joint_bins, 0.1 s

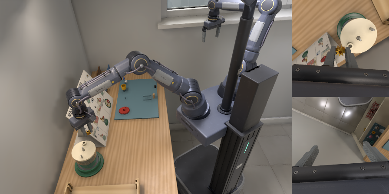R joints 2 4 15 98 -21 83 16, 381 -230 338, 0 0 -100, 0 100 0, 110. L joints 60 31 -31 57 14 76 -69, 170 744 203, 0 0 -100, -29 96 0, 23. Torso joints 580. Base. Camera -600 794 1001, 68 -34 -65, -50 -86 -7

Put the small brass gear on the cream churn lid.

128 128 128 128 128 128 128 255 137 137 129 113 134 134 132 28 128 128 128 128
